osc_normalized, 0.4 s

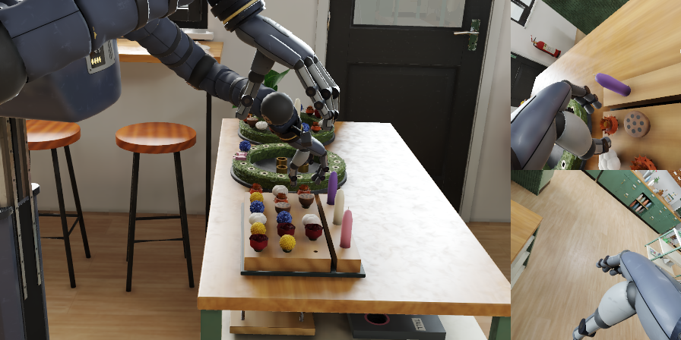R 500 -268 410, 0 0 -100, 100 0 0, 96, tips 15 -12 123, 21 106 124, 4 106 125, -13 107 122, -28 104 102. L 484 339 87, -13 16 -98, -77 -63 0, 48, tips 15 -15 124, 24 -78 126, 6 -78 125, -10 -40 66, -21 -39 60. Base. Camera 603 -1109 640, -15 93 -34, 98 18 3

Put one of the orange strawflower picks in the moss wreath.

[0.000, 0.000, 0.000, 0.000, 0.000, 0.000, -1.00, 0.000, 0.000, 0.000, 0.000, 0.000, 0.000, 0.000, 0.000, 0.000, 0.000, 0.000, 0.000, 0.000, 0.000, 0.000, 0.000, 0.000, -0.134, 0.000, 0.000, 0.000, 0.28, 0.000, -0.047, 0.000, 0.000, 0.051, 0.000, 0.000, 0.045, 0.000, 0.000, 0.000, 0.000, 0.000, 0.000, 0.000, 0.000, 0.000, 0.000]
